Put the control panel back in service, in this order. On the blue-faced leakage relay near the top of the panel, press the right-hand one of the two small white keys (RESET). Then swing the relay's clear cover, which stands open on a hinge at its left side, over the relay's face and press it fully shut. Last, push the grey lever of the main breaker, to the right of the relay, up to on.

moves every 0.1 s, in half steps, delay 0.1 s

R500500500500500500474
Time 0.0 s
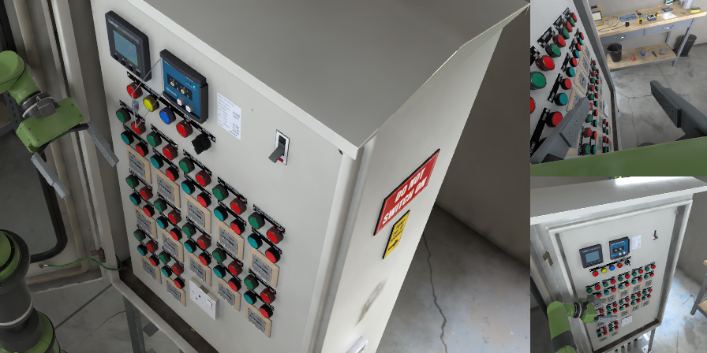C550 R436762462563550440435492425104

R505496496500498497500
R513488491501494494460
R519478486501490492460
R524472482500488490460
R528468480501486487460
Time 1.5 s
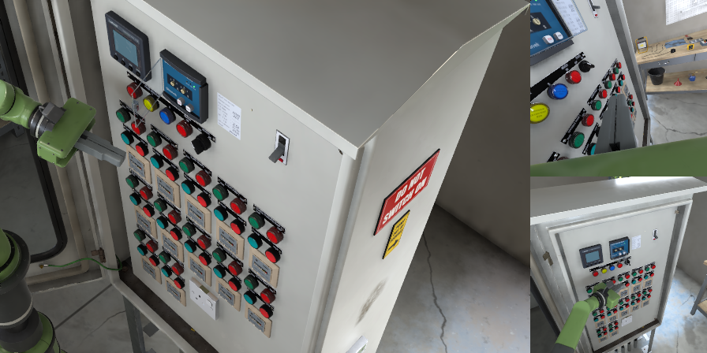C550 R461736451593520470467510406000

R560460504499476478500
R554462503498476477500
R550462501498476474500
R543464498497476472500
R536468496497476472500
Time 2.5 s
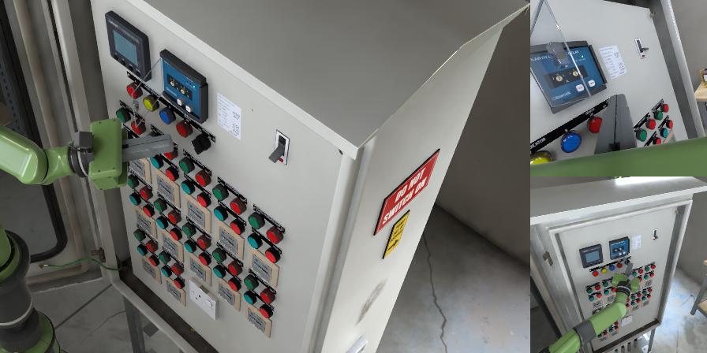C550 R480719450596475511514512402000

R489482498497478472500
R487482499497480475500
R488486501497482475500
R491490501499488481500
hold
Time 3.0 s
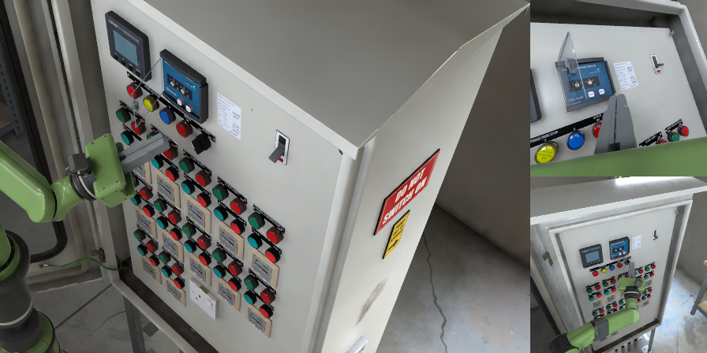C550 R477715449584453528534505406000

hold
hold
hold
R517478520500492490500
R534460540499482481500
R534464544498480480500
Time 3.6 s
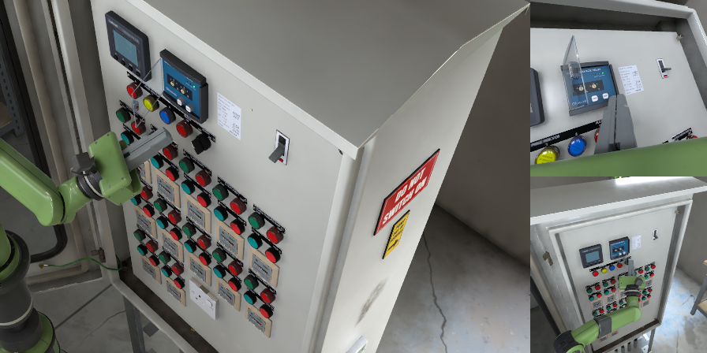C550 R481710454578447533540502409000

R527476540499482481500
R521490532498486487500
R518498524498488494500
R509500513499492498500
hold
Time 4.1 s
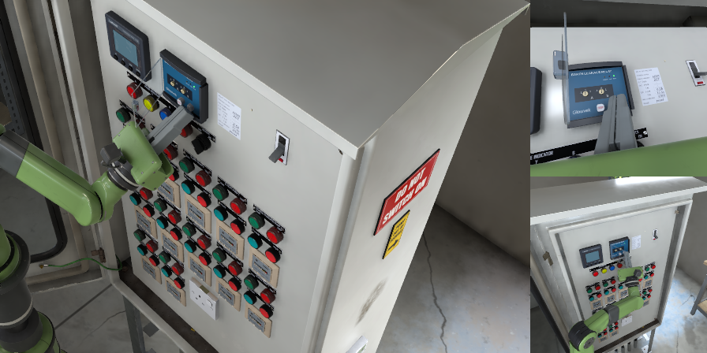C550 R485707460567440543551496414000

hold
R492498496497496502500
R477496482497494502500
R457490464497494502500
R440488452496494505500
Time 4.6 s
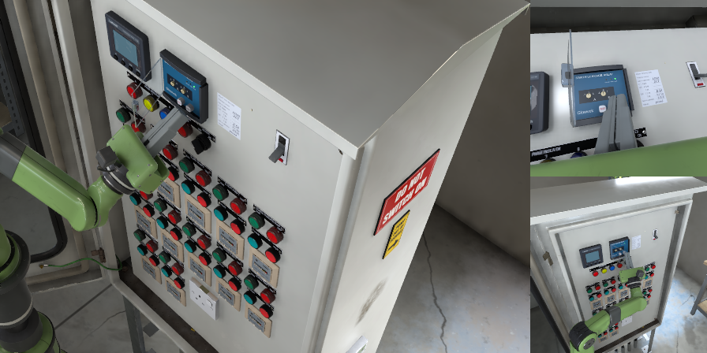C550 R482707458566441546554495416000

R430484452496496505500
R428484458496498505500
R430486482495496506500
R434486508496496508500
R446488531496494508500
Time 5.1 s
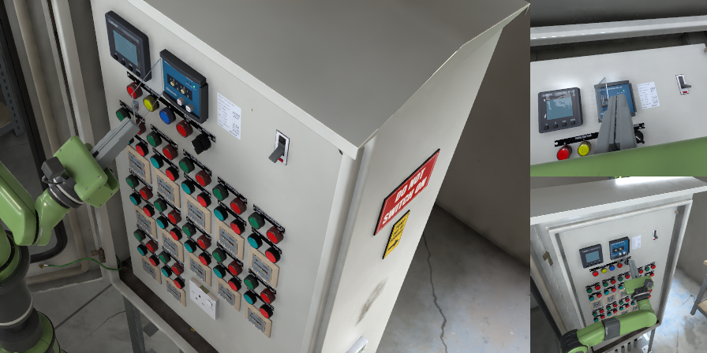C550 R462702449568448551558495419000

R464492546495494506500
R487494554495494506500
R509496550496494508500
R533500525496494508500
R552502497497496507500
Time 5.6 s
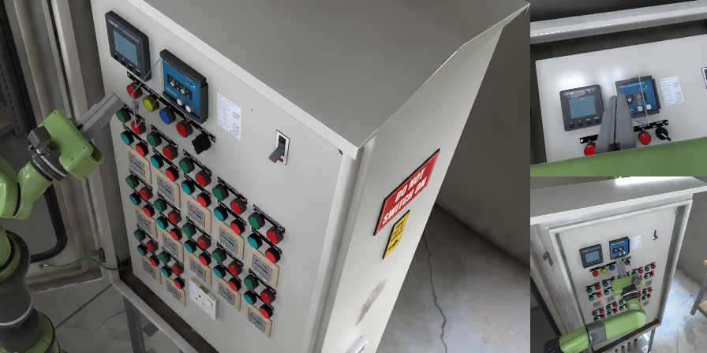C550 R460701460568455557563496422000

R557502486497498507500
R555500487496500508500
R554500496496500508500
R554502503497500507500
R550502508497502507500
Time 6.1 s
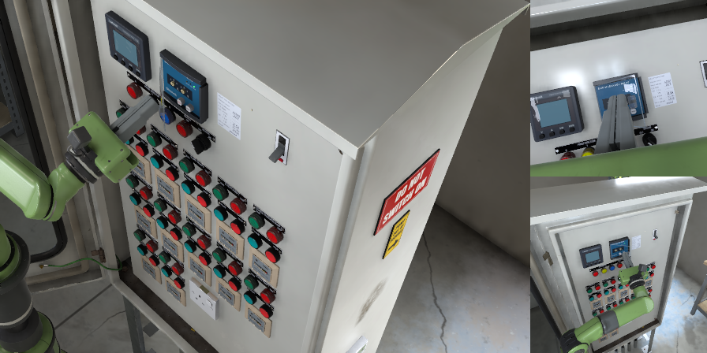C550 R474701458570461559564498423000

R544502510497502507500
R534500513496502505500
R525500514496502505500
R517500513497502507500
R513502511496502508500
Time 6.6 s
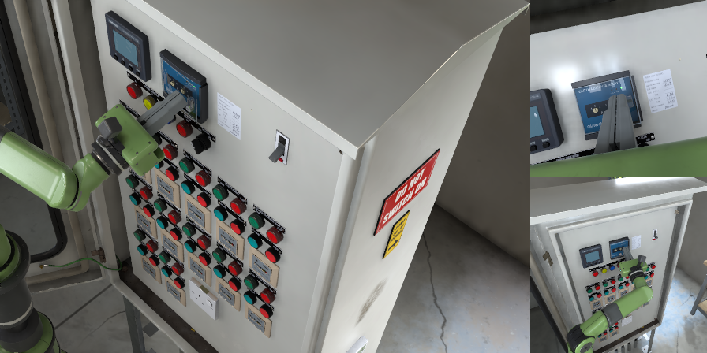C550 R484701462573467560563499422000

R509502509496502505500
R510502507496502505500
R509502509
hold
hold
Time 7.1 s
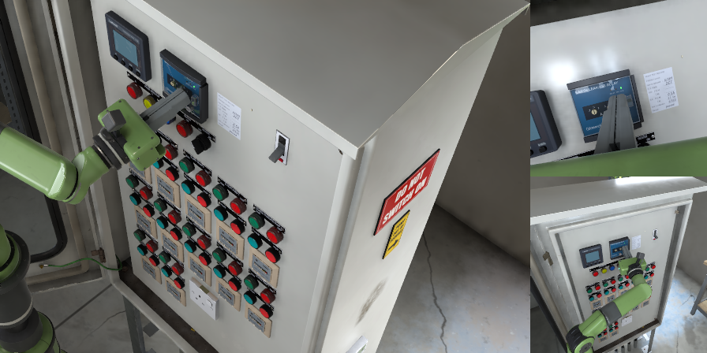C550 R485702463575472559562499421000

R496502488500502503500
R489502468499506506500
R499506441497508507500
R519512427497508507500
R546518420497510507500
R566518420499510506500
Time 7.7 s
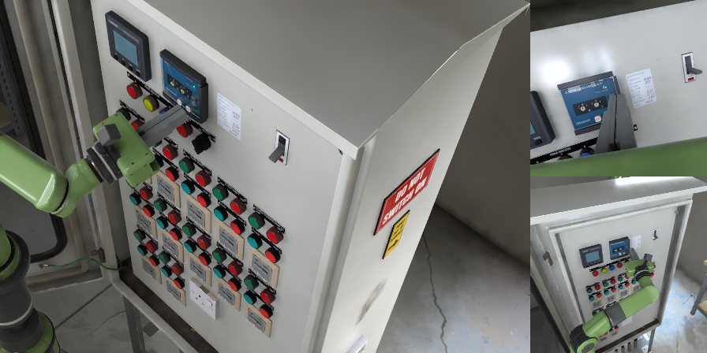C550 R485703452579476556558501418000

R580518427499508506500
R589520436498508504500
R590518447500510503500
R588516458501510502500
R576510475501508502500
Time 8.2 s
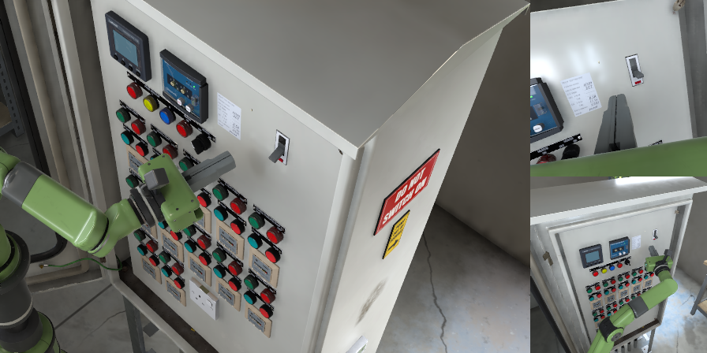C550 R507708433585481550551502414000

R561506488500508503500
R540498498
R524490502500504500500
R508474501502506499500
R499460498500506497500
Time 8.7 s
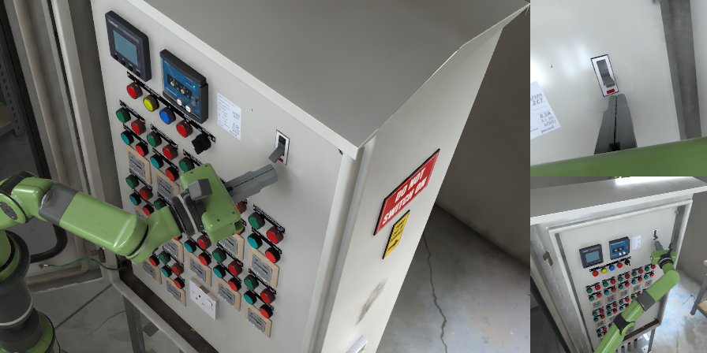C550 R521709430588482545546503411000

R491452494502506496500
R488450494504506495500
R488458497503504493500
hold
hold
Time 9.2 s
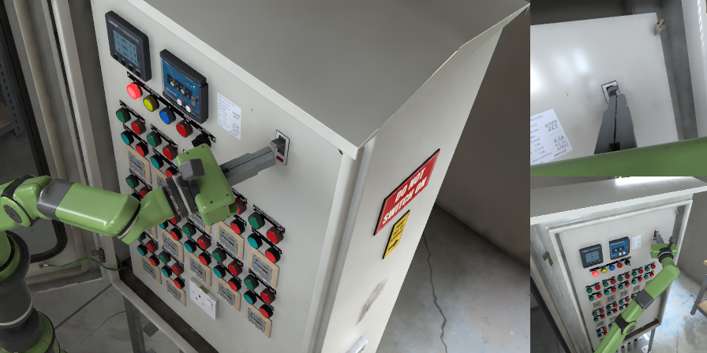C550 R520699429589479540542502409000

hold
hold
hold
R503502500
hold
hold
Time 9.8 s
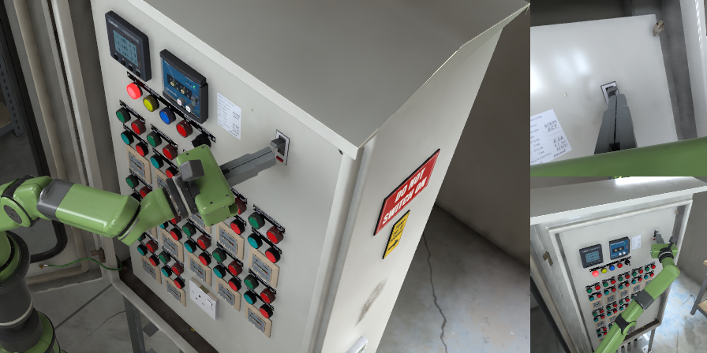C550 R520699429589479540542503409000

hold
R489502485
R476506470500500503500
R462508458498500504500
R452508451498500504540
R447510447497500502540
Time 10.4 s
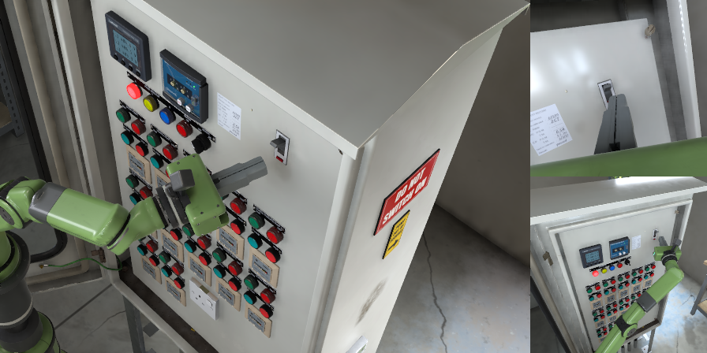C550 R516700424589480540542503409000

R448512451497498502540
R452512461500498503540
R459510470500500503540
R477506485498500501540
R493504493500500500540
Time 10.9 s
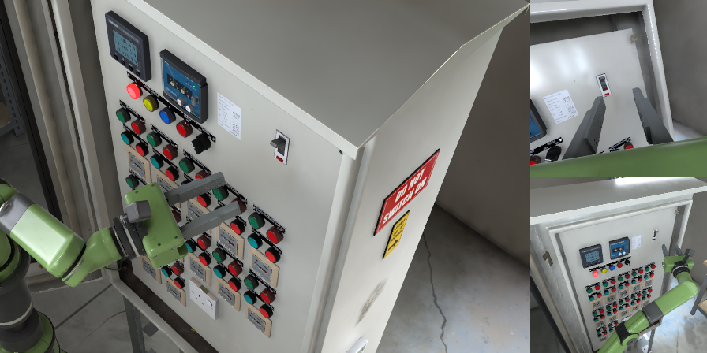C550 R502703412590483541542502409053

R500500500500500500537
hold
hold
hold
hold
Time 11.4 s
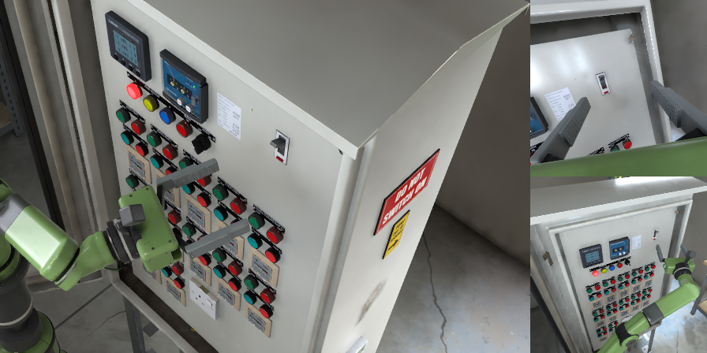C550 R501703411590483541542502409104

hold
hold
hold
hold
hold
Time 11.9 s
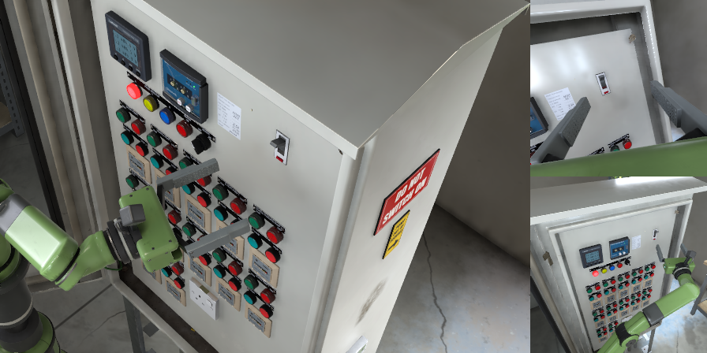C550 R501703411590483541542502409104

hold
hold
hold
hold
hold
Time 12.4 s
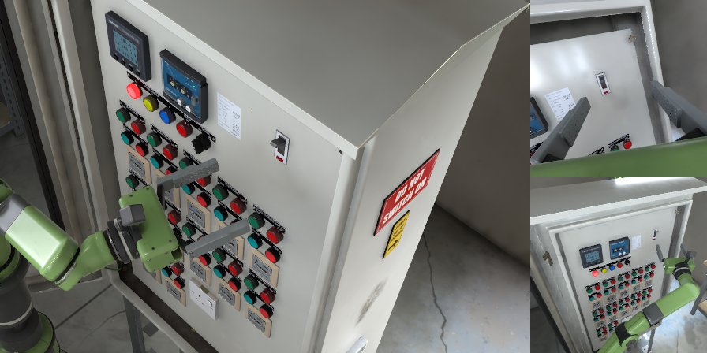C550 R501703411590483541542502409104

done
